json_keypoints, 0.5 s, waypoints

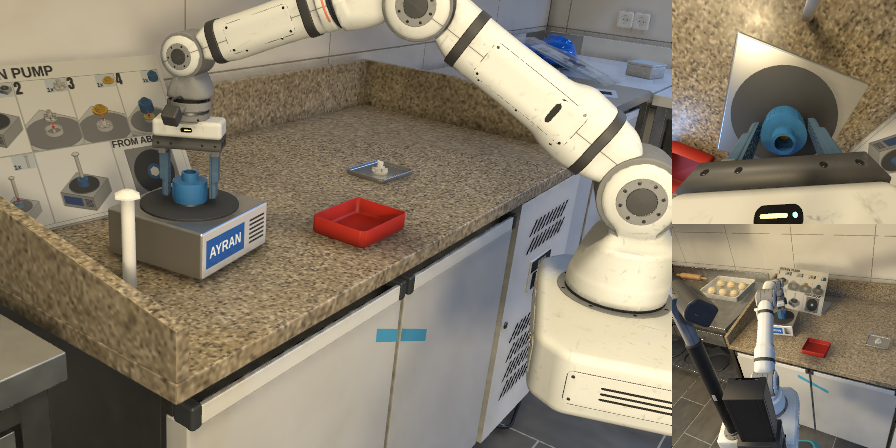R 748 -4 113, -1 0 -100, 97 22 -1, 67. Camera 226 1089 535, 22 -90 -36, -96 -27 7
{"arm": {"points": [749.5, -3.6, 232.8, 706.0, -13.4, 113.2, 790.9, 6.1, 112.5]}}

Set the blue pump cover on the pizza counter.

{"arm": {"points": [749.6, -3.6, 231.5, 716.3, -11.2, 111.8, 780.9, 3.7, 111.2]}}
